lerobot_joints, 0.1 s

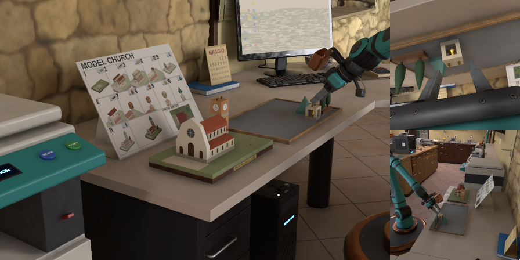R joints 60 -23 142 40 27 -57, 342 -356 82, 56 -37 -74, 56 83 0, 54. Camera 693 1395 535, 4 -95 -31, -100 -4 -1
{"j1.pos": 60.1, "j2.pos": -22.6, "j3.pos": 141.8, "j4.pos": 40.2, "j5.pos": 27.5, "j6.pos": -57.0, "grip.pos": 49}

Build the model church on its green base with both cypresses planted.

{"j1.pos": 58.9, "j2.pos": -19.5, "j3.pos": 142.4, "j4.pos": 44.0, "j5.pos": 24.3, "j6.pos": -60.9, "grip.pos": 49}
